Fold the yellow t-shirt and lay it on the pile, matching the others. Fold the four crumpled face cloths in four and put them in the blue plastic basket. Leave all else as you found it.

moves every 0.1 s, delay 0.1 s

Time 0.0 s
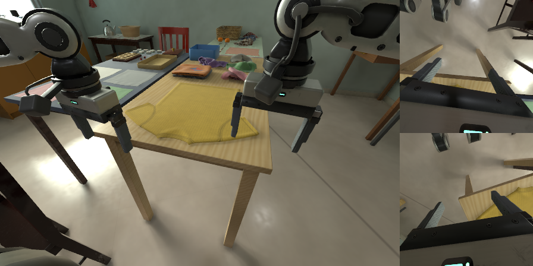C538 R532555312500600500409500540110e588510267 L446563320500600500409500541110e383514284 E523538

hold
E491501
E470502
E438504
E405506
E378508
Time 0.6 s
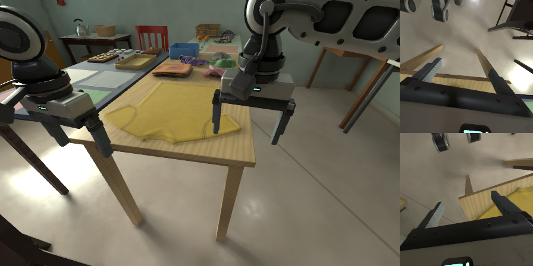C539 R519555316500600500403500526110e581510281 L432562311500600500403500526110e376514266 E514539

E361510
E355510
E362510
E380508
E409506
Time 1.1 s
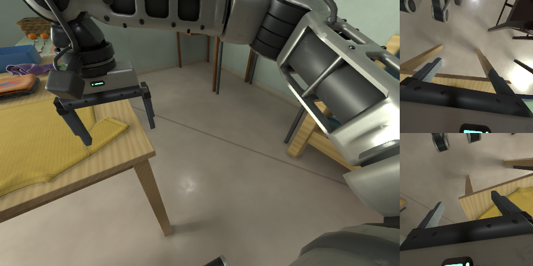C542 R454554308500600500411500454110e524509323 L393561246500600500411500454110e382512175 E472542

E444504
hold
hold
hold
hold
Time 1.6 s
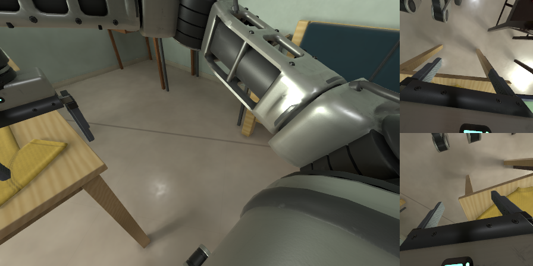C543 R435554294500600500426500433110e499508327 L392561219500600500426500433110e399512147 E457543

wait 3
R500497500e500497500 L500497500e500497500
R500490500e500490500 L500490500e500490500
R500483500e500483500 L500483500e500483500
R500477500e500479500 L500477500e500478500
R500473500e500476499 L500473500e501474500
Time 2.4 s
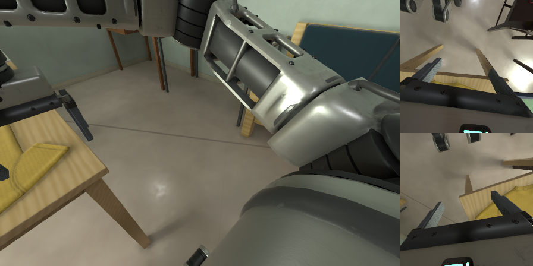C543 R435553294500600500426500433110e499509327 L392560219500600500426500433110e399513147 E457543

R500474500e500476499 L500474500e501475500
R500478500e500478500 L500478500e500478500
R500480500e500479500 L500480500e500479500
R500481500e500480500 L500481500e500480500
R500481500e500481500 L500481500e500481500
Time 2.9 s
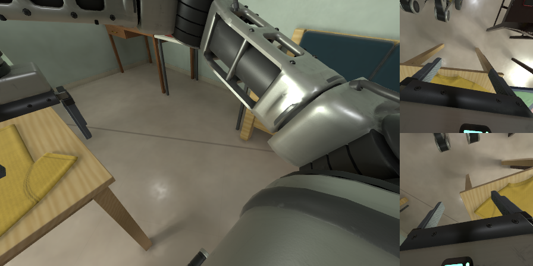C543 R435552294500600500426500433110e499508327 L392559219500600500426500433110e400512147 E457543

R500481500e500481500 L500481500e500482500
R500482500e500481500 L500482500e500482500
R500482500e500482500 L500482500e500482500
R500485500e500484501 L500485500e499484500
R500492500e500488502 L500492500e498489500
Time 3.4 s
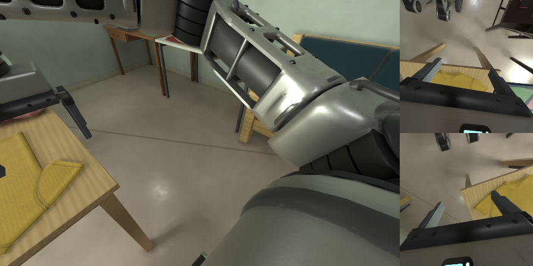C543 R435552294500600500426500433110e499508327 L392559219500600500426500433110e400512147 E457543

hold
hold
hold
hold
hold
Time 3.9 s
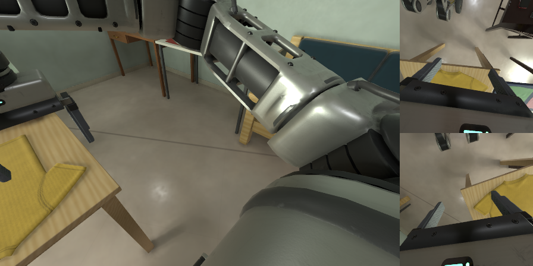C543 R435554294500600500426500433110e499509327 L392561219500600500426500433110e399512147 E457543

E510501
E535502
E569505
E598507
E613508
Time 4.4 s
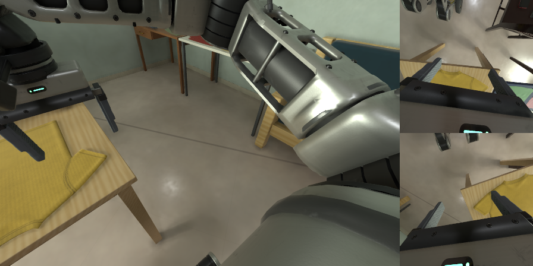C543 R447554304500600500415500447110e516508326 L392561237500600500415500447110e386512166 E467544

E607508
E582506
hold
hold
hold
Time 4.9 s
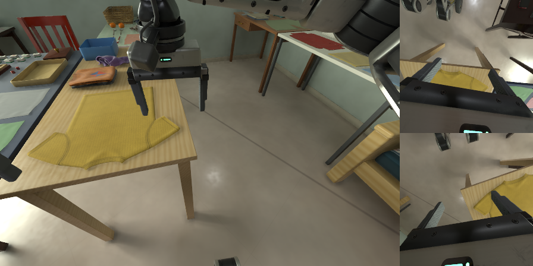C545 R486553319500600500400500490110e557507308 L407560284500600500400500490110e370511222 E493546

hold
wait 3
B500500499
B500500493
B501500483
B502500472
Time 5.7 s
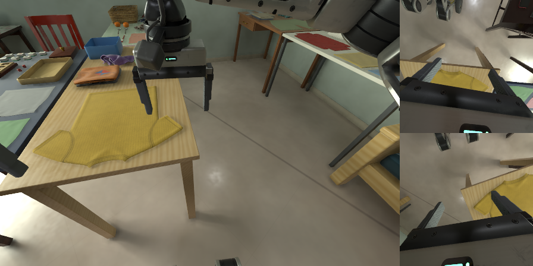C545 R487553319500600500400500492110e558507307 L408560285500600500400500492110e370511224 E494546

R501500500 L501500501 B502500462
R501500500 B502500454
B503500446
B504500439
R501500501 B504500433
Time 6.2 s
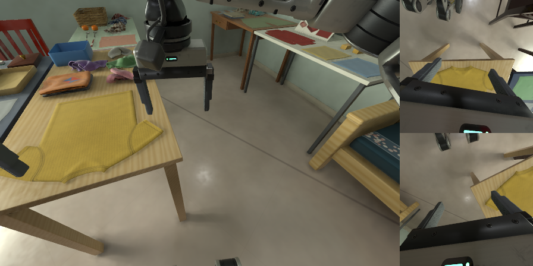C545 R488553319500600500400500492110e558507307 L408560285500600500400500492110e370511224 E494546

B504499428
L501499500 B504499423
B504500421
B504500420
B505500421
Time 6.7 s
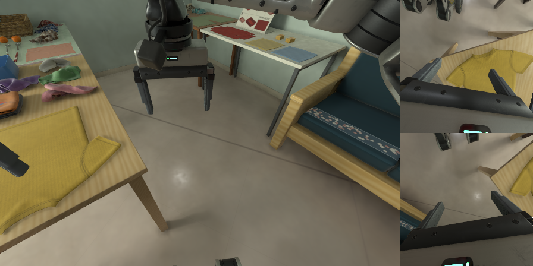C545 R488553319500600500400500492110e558507307 L408560285500600500400500492110e370510224 E494546

B505500422
B504500424
B503499428
L500500500 B503499434
B504500441
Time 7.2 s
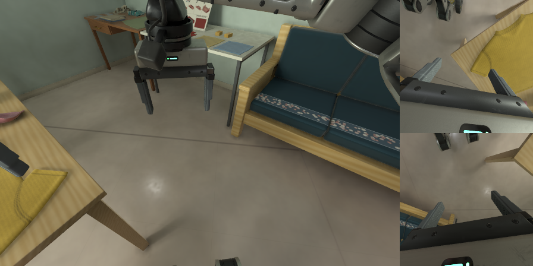C545 R488553319500600500400500492110e559507307 L408560285500600500400500492110e370510224 E494546

B503500448
R499500500 B502500456
L500500499 B502500465
B502500475
R499500500 B501500485
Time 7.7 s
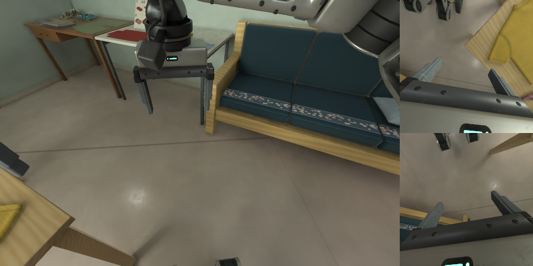C545 R488553319500600500400500492110e558507307 L408560285500600500400500492110e370510224 E494546

R499500499 L499499499 B501500494
B503500499
R499500500 L500500500 B507500500
B512500500
B518500500
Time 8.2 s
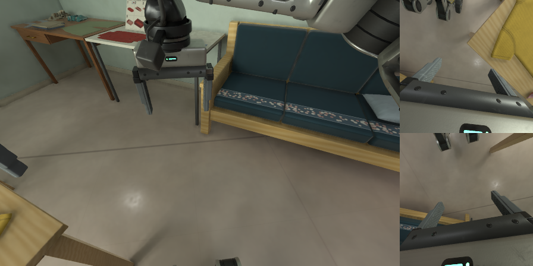C545 R487553319500600500400500492110e558507307 L408560285500600500400500492110e370511224 E494546

B523500500
B527500499
B531500499
B536500500
B541500500
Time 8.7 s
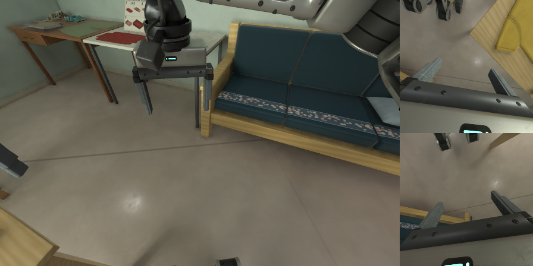C545 R487553319500600500400500492110e558507307 L408560285500600500400500492110e370511224 E494546

B545500499
B548500499
B552500500
B556500500
B559500499
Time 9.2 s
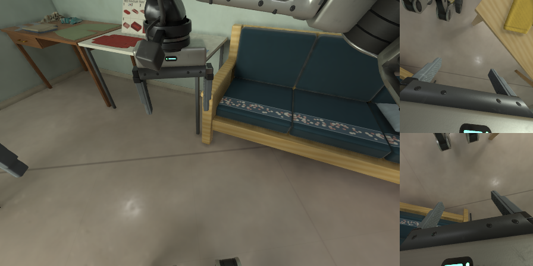C545 R487553319500600500400500492110e558507307 L408560285500600500400500492110e370511224 E494546

B561500499
B564500499
B567500499
B569500499
B571500499
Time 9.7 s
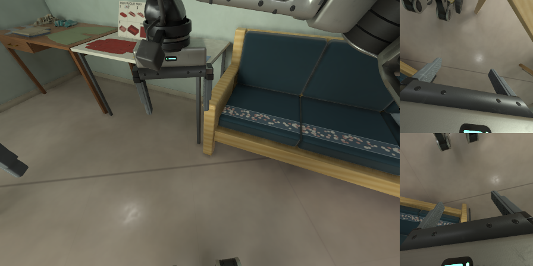C545 R487553319500600500400500492110e558507307 L408560285500600500400500492110e370511224 E494546

B572500499
B573500499
B574500499
B574500499
B574500500
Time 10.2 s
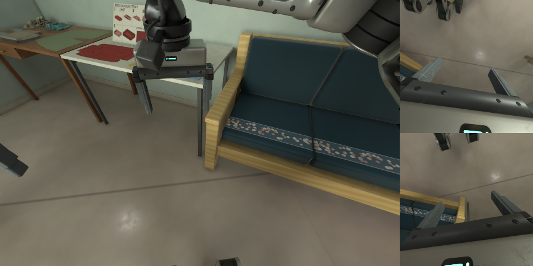C545 R487553319500600500400500492110e558507307 L408560285500600500400500492110e370511224 E494546

B574500500
B574500499
B573500499
B572500499
B570500499
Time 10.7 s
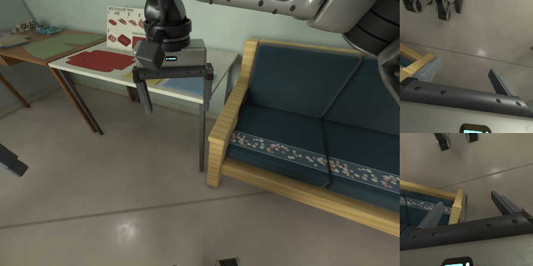C545 R487553319500600500400500492110e558507311 L408560285500600500400500492110e370511228 E494546

B568500499
B566500499
B563500499
B560500499
B558500500
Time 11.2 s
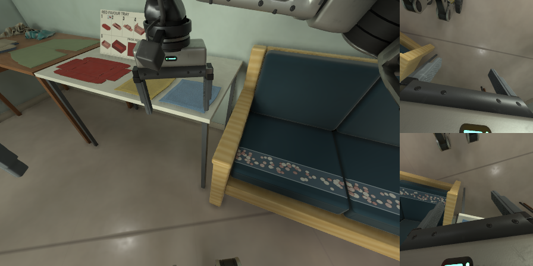C545 R487553319500600500400500492110e558507307 L408560285500600500400500492110e370511224 E494546

B555500500
B551500499
B547499499
L500500499 B543499499
B539500500
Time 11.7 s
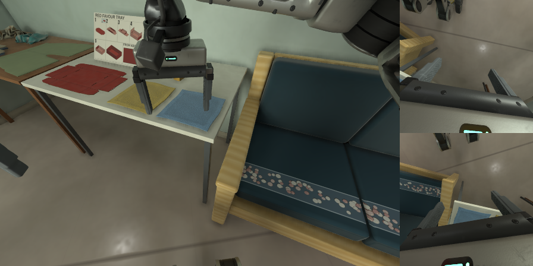C545 R487553319500600500400500492110e558507307 L408560285500600500400500492110e370511224 E494546

B535501500
B530500500
B525500499
B520500499
B516500500
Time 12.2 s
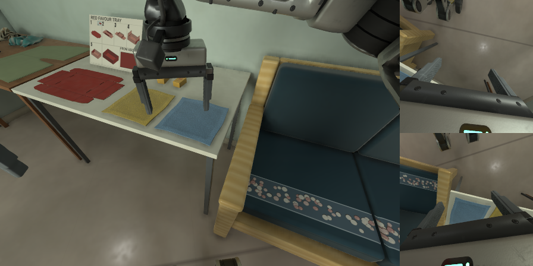C545 R487553319500600500400500492110e558507307 L408560285500600500400500492110e370511224 E494546

B511500500
B506500500
B503500503
B504500515
B508500531
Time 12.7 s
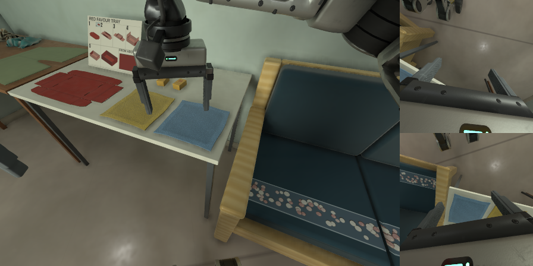C545 R487553319500600500400500492110e558507307 L408560285500600500400500492110e370511224 E494546

B513500547
L499500500 B517501558
R499500500 B519501565
R498500500 B519501567
L500500499 B518501565
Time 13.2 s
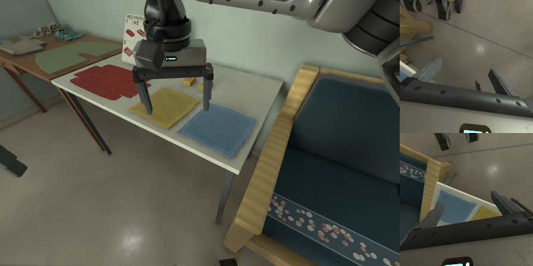C545 R487553319500600500400500492110e558507307 L407560285500600500400500492110e370512223 E494546

L500500499 B516501557
B513501545
R501500500 L500500500 B509500530
B504500514
R502500500 L501500501
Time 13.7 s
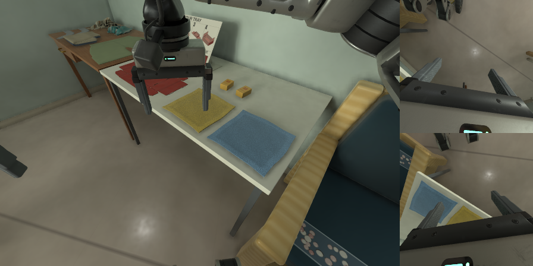C545 R487553319500600500400500492110e558507307 L408560285500600500400500492110e370512223 E494546

B500500500
B500500503
B501500505
B502500507
B503500508
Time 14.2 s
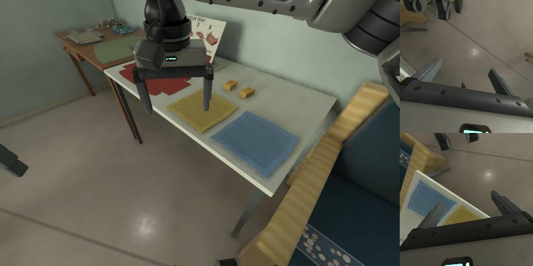C545 R487553319500600500400500492110e558507307 L408560285500600500400500492110e370511224 E494546

B503500509
B503500511
B503500512
B504500513
B504500514
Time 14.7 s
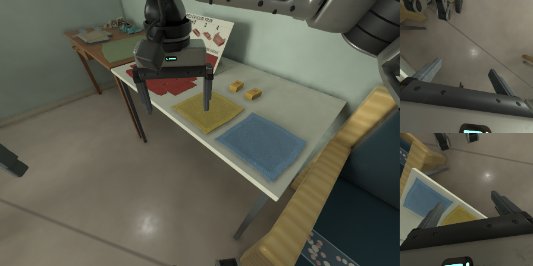C545 R487553319500600500400500492110e558507307 L408560285500600500400500492110e370511224 E494546

B504500515
B504500515
B505500516
B505500517
L500500500 B505500517
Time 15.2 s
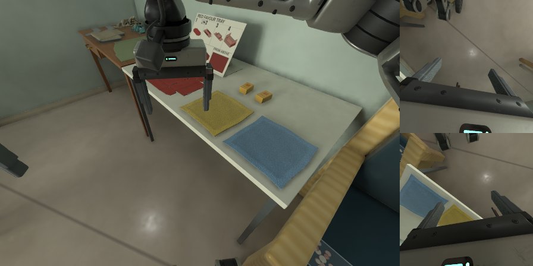C545 R487553319500600500400500492110e558507307 L408560285500600500400500492110e370511224 E494546

B505500517
B505500518
B505501518
B505501517
B504500517
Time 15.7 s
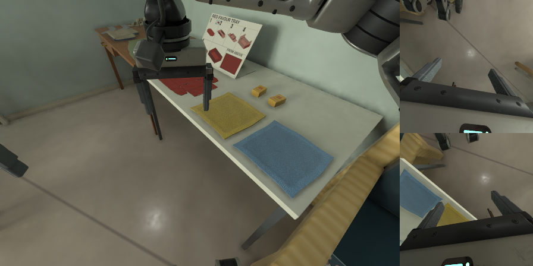C545 R487553319500600500400500492110e558507307 L408560285500600500400500492110e370511224 E494546

B504500517
B505500516
B505500516
B504500515
B504500514
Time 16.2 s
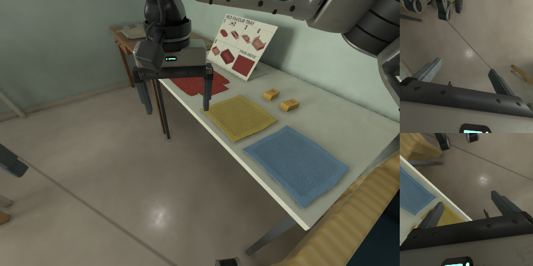C545 R487553319500600500400500492110e558507307 L408560285500600500400500492110e370511224 E494546

B504500513
B503500512
B503500510
B502500509
B502500508
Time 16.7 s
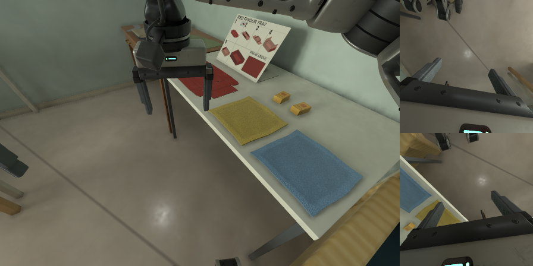C545 R487553319500600500400500492110e558507307 L408560285500600500400500492110e370511224 E494546

B502500507
B502500505
B501500503
hold
hold
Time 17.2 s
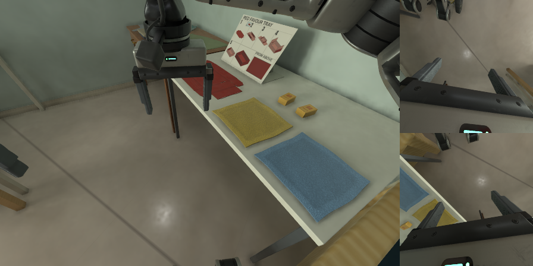C545 R487553319500600500400500492110e558507307 L408560285500600500400500492110e370511224 E494546

hold
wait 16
B496500495
B486500486
B474501474
R501499498 B463501462
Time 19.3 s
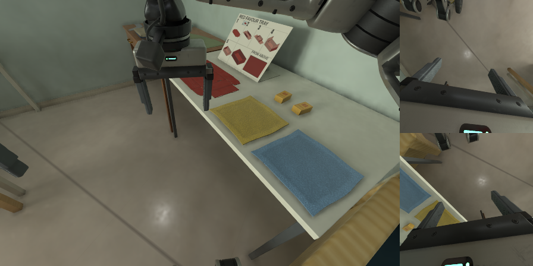C545 R488553319500600500400500492110e557507309 L408560285500600500400500492110e370511223 E494546

B454502452
L501500500 B447503444
R501499499 L501500500 B441503438
B437504434
L500499500 B435504432
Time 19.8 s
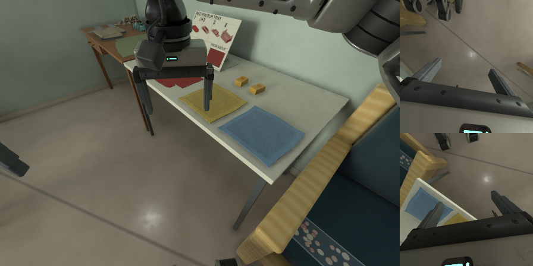C545 R488553319500600500400500492110e556507312 L408560285500600500400500492110e370511224 E494546

B435504432
B437504434
B442504438
B448503445
R499501501 B456502454
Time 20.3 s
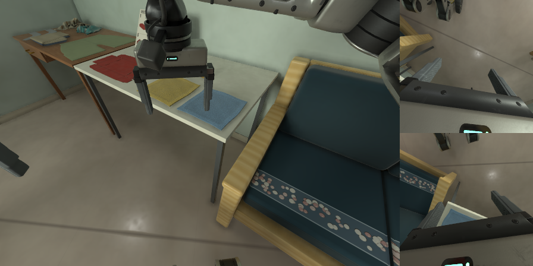C545 R488553319500600500400500492110e556508312 L408560285500600500400500492110e370510224 E494546

B466501464
B477501475
L499501501 B488500487
R498501501 L499501500 B496500498
B500500509
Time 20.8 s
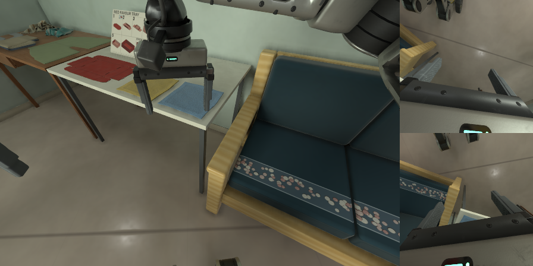C545 R488553319500600500400500492110e558508308 L408560285500600500400500492110e370511224 E494546

B501500519
B500500529
L500500499 B500500538
L499500499 B499500547
R499500500 B499500555
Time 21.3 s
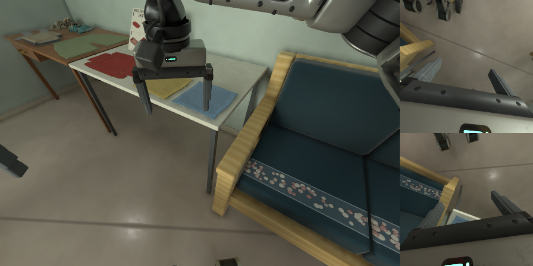C545 R487553319500600500400500492110e559508306 L408560285500600500400500492110e370512226 E494546

B500500562
B500500567
L500500500 B500500572
B500500576
B500500579
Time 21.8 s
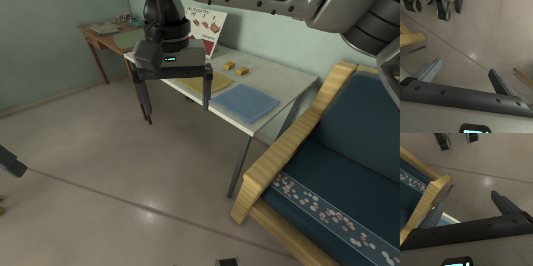C545 R487553319500600500400500492110e560508305 L407560285500600500400500492110e370512227 E494546

B500500580
B500500580
B500500579
B500500576
B500500572
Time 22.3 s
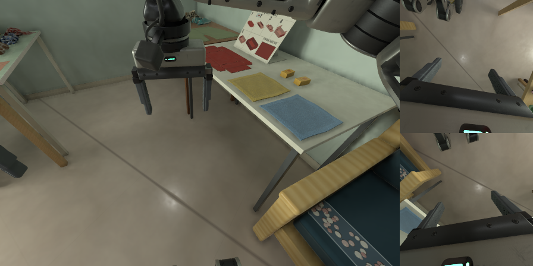C545 R487553319500600500400500492110e560508305 L407560285500600500400500492110e370512227 E494546

B500500567
B500500561
B500500555
B500500547
B500500538
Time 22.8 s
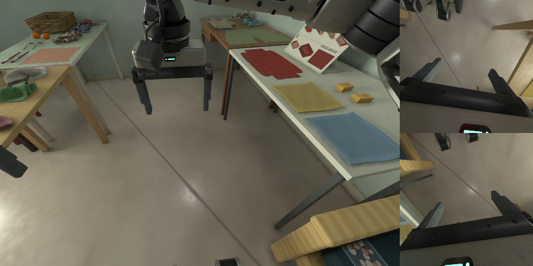C545 R487553319500600500400500492110e559508306 L408560285500600500400500492110e370512226 E494546

B500500528
R501500500 B500500519
B500500509
L501500501 B501500504
B505500507
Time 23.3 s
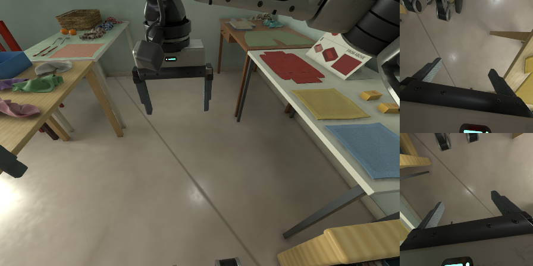C545 R487553319500600500400500492110e558508307 L408560285500600500400500492110e370512224 E494546

B511500514
R500500501 B517500521
R500500501 B523500528
L499500500 B527501534
R499500500 B532501540
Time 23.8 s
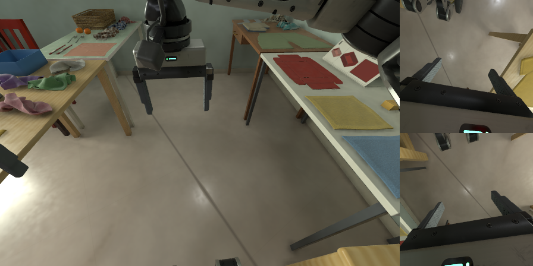C545 R487553319500600500400500492110e559508305 L408560285500600500400500492110e370511224 E494546

B536502546
B541502552
B545502557
B549503562
L500500499 B552503566
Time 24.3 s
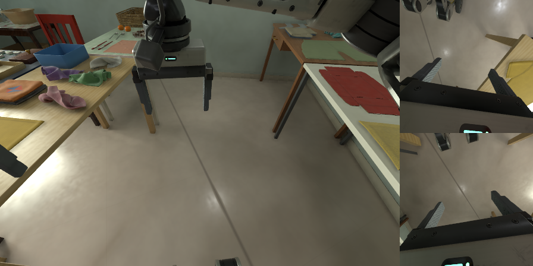C545 R487553319500600500400500492110e560507303 L407560285500600500400500492110e370512224 E494546

B555504570
R499500500 B558504573
B560504577
B562504579
B564505581
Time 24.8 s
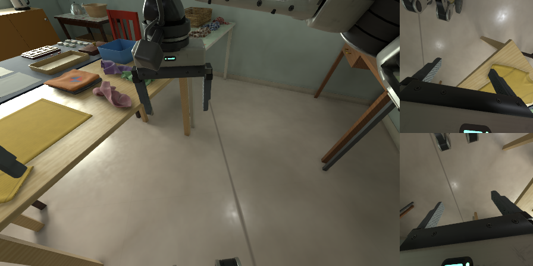C545 R487553319500600500400500492110e560507302 L407560285500600500400500492110e370512224 E494546

B565505583
L499501500 B566505584
B566505584
B566506584
B565506583
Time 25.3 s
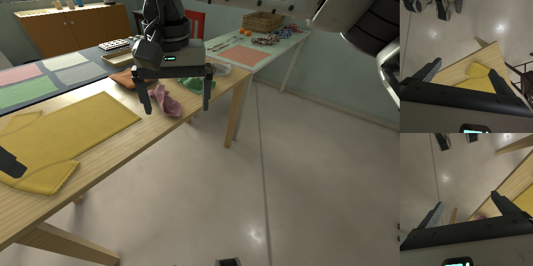C545 R487553319500600500400500492110e561507302 L407560284500600500400500492110e370513224 E494546

B564505582
B563504580
B561504578
B559504575
B556504571
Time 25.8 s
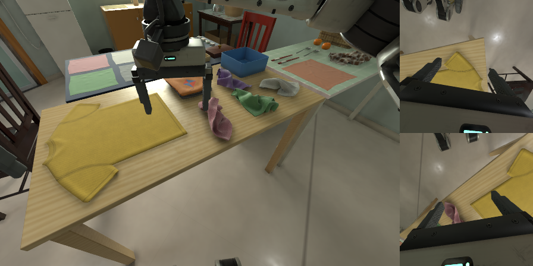C545 R487553319500600500400500492110e560507302 L407560284500600500400500492110e370513224 E494546

B553503567
L500500500 B550503563
B546503559
B542502554
B538501548
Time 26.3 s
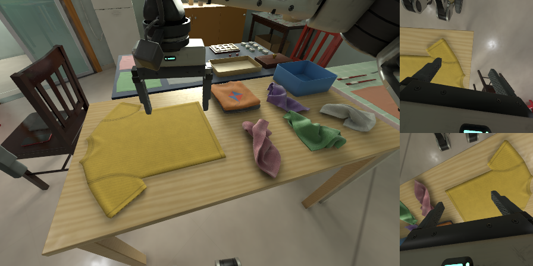C545 R487553319500600500400500492110e560507304 L407560285500600500400500492110e370512224 E494546

B533501542
B528501536
R500500500 L500500500 B524501530
B519501524
R501500500 B513500517
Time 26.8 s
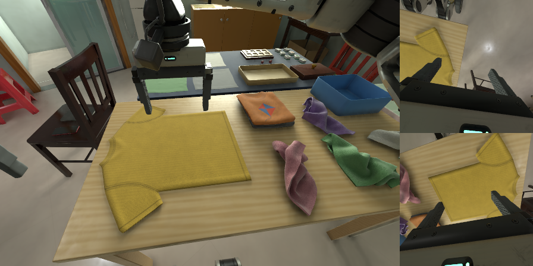C545 R487553319500600500400500492110e559507306 L407560285500600500400500492110e370512224 E494546

R501500499 L501499500 B508500510
L501499500
hold
hold
hold
